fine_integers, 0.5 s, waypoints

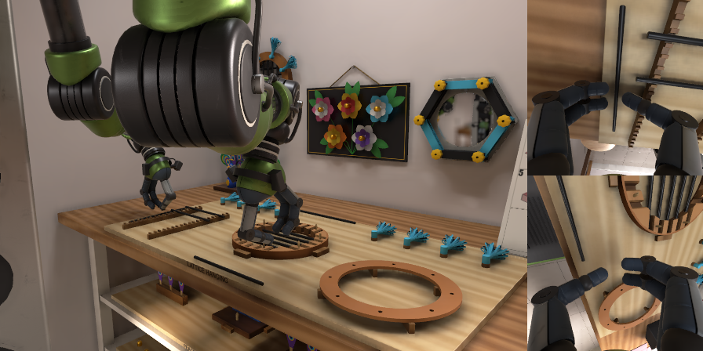R 322 -68 822, 31 0 -95, 95 0 31, 17, tips 0 -18 129, 12 16 130, -12 16 131. L 414 462 770, 0 3 -100, 3 -100 -3, 16, tips 0 17 129, 12 -16 131, -12 -16 131. Base. Camera -182 -543 1048, 70 70 -17, 70 -71 -2
32226,-6811,82188,20488,20524,3326,1690,0,-1778,12905,1151,1623,13049,-1151,1622,13060,41422,46237,77008,-31135,-415,-52,1633,0,1734,12908,1152,-1603,13053,-1151,-1615,13069,0,0,0

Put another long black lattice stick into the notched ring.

32179,-6796,82020,20485,20525,3315,1699,0,-1697,12897,1151,1616,13058,-1151,1615,13070,40832,46202,75228,-30798,-1062,48,1658,0,1742,12902,1151,-1583,12982,-1152,-1603,13076,17,15,1
